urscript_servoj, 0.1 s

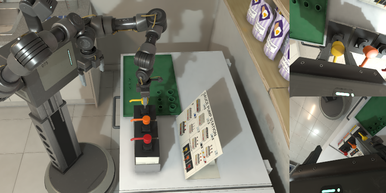R joints 136 -4 -87 112 -68 41 -145, 313 47 542, 0 0 -100, 0 100 0, 110. L joints 102 38 -114 119 -71 0 28, 455 261 273, 1 0 -100, 62 -79 0, 40. Torso joints 936. Base. Camera 1050 -587 1434, -39 55 -74, 82 58 0
servoj([2.3764, -0.0662, -1.5223, 1.9526, -1.1858, 0.7237, -2.5263]) # right
rq_move(0) # right
servoj([1.7784, 0.6598, -1.9887, 2.0815, -1.2429, -0.0018, 0.4835]) # left
rq_move(162) # left
set_torso([0.936])
set_base([0.000, 0.000, 0.0000])

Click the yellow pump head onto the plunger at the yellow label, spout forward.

servoj([2.3763, -0.0655, -1.5217, 1.9539, -1.1857, 0.7236, -2.5254]) # right
servoj([1.7576, 0.6588, -1.9936, 2.0739, -1.2343, -0.0225, 0.4852]) # left
rq_move(185) # left
set_base([0.000, 0.000, 0.0005])
